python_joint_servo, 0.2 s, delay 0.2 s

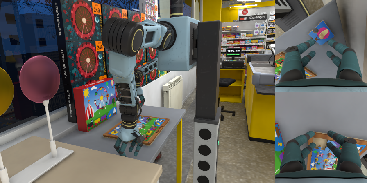R joints 48 51 -84 108 -123 71 50, 376 -181 75, 0 5 -100, -98 -19 0, 32, tips 18 -24 131, 19 24 131, -19 24 131, -19 -24 131. L joints 25 96 -99 131 -164 33 137, 168 346 55, 12 -6 -99, 48 88 0, 32, tips 18 24 131, 19 -24 131, -19 -24 131, -19 24 131. Torso joints 800. Base. Camera -210 1012 518, 42 -87 -25, -90 -42 -5
right.servo_j([0.830, 0.888, -1.465, 1.885, -2.145, 1.235, 0.866])
right.gripper.move(0.032)
right.move_thumb(0.018, -0.024, 0.131)
right.move_index(0.019, 0.024, 0.131)
right.move_middle(-0.019, 0.024, 0.131)
right.move_ring(-0.019, -0.024, 0.131)
left.servo_j([0.433, 1.679, -1.728, 2.292, -2.856, 0.570, 2.398])
left.gripper.move(0.032)
left.move_thumb(0.018, 0.024, 0.131)
left.move_index(0.019, -0.024, 0.131)
left.move_middle(-0.019, -0.024, 0.131)
left.move_ring(-0.019, 0.024, 0.131)
torso.move(0.800)
base.move(0.000, 0.000, 0.000)

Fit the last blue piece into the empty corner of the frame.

right.servo_j([0.854, 1.048, -1.481, 1.898, -2.101, 1.192, 0.747])
right.move_thumb(0.018, -0.025, 0.131)
right.move_middle(-0.019, 0.023, 0.131)
right.move_ring(-0.019, -0.023, 0.131)
left.servo_j([0.433, 1.677, -1.728, 2.290, -2.854, 0.571, 2.397])
left.move_thumb(0.018, 0.025, 0.131)
